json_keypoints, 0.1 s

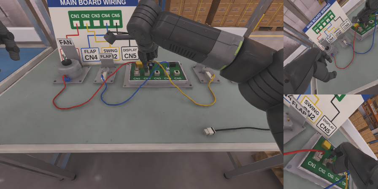R 686 -18 58, 2 -14 -99, 100 0 2, 3, tips 15 34 124, 16 60 125, 6 45 63, -10 43 56, -22 41 51. L 467 275 213, 0 0 -100, -100 0 0, 19, tips 15 -23 124, 15 -71 125, 6 -43 74, -10 -41 66, -22 -39 60. Base. Head 0 25. Camera 268 2 324, 69 0 -72, 0 -100 0
{"right": {"points": [683.6, -1.3, 176.8, 674.4, -17.9, 57.7, 697.6, -17.9, 58.2], "thumb": [14.8, 34.3, 123.8], "index": [15.5, 60.1, 125.3], "middle": [6.5, 45.1, 62.7], "ring": [-10.2, 42.8, 56.0], "little": [-21.8, 41.5, 51.1]}, "left": {"points": [467.1, 275.2, 333.5, 447.8, 275.0, 213.5, 486.6, 275.1, 213.5], "thumb": [14.7, -23.2, 124.3], "index": [15.1, -71.0, 125.1], "middle": [6.0, -43.2, 73.7], "ring": [-9.7, -40.7, 66.4], "little": [-21.6, -38.9, 59.5]}, "base": [0.0, 0.0, 0.000], "head": [0.000, 0.437]}

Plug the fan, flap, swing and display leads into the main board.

{"right": {"points": [683.5, -2.9, 163.6, 674.7, -20.0, 44.8, 694.7, -20.0, 45.0], "thumb": [19.9, 68.9, 106.9], "index": [23.5, 25.0, 106.3], "middle": [6.4, 45.1, 62.6], "ring": [-10.3, 42.9, 55.6], "little": [-21.4, 41.3, 51.7]}, "left": {"points": [467.5, 275.2, 333.5, 448.1, 275.0, 213.5, 486.9, 275.2, 213.5], "thumb": [14.9, -22.8, 124.3], "index": [14.8, -70.8, 124.9], "middle": [6.0, -43.3, 73.8], "ring": [-9.7, -40.7, 66.5], "little": [-21.4, -39.0, 59.6]}, "head": [0.001, 0.436]}
